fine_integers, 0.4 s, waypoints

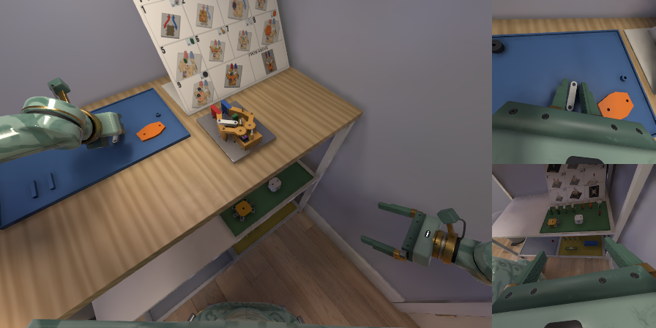R 381 -344 697, 55 65 -52, 77 -64 2, 110. L 570 360 846, 67 18 -72, 26 -96 0, 23. Base. Camera 194 1 1236, 57 1 -82, 2 -100 0
38114,-34412,69717,-21998,-10503,-12427,11000,56982,36045,84623,-28076,-3785,-11228,2258,0,0,0

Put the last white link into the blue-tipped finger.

38109,-34419,69690,-21997,-10502,-12429,11000,56939,36050,84293,-28078,-3791,-11236,0,-2,0,1
